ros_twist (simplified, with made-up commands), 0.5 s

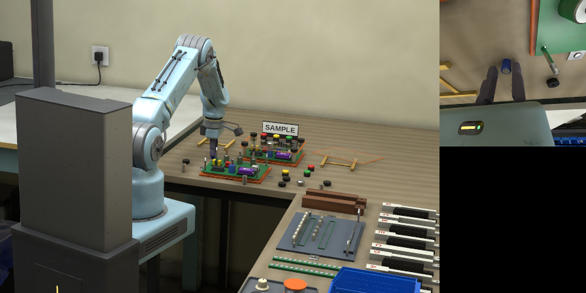R 676 145 26, 0 0 -100, -95 -32 0, 26. Base. Camera -1338 -1069 775, 82 49 -30, 52 -85 4

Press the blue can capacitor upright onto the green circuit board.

twist: {linear: {x: 0.004, y: 0.001, z: -0.006}, angular: {x: 0.00, y: 0.00, z: 0.00}}
gripper: {position: 0.027}
cmd_vel: {linear: {x: 0.000, y: 0.000}, angular: {z: 0.000}}
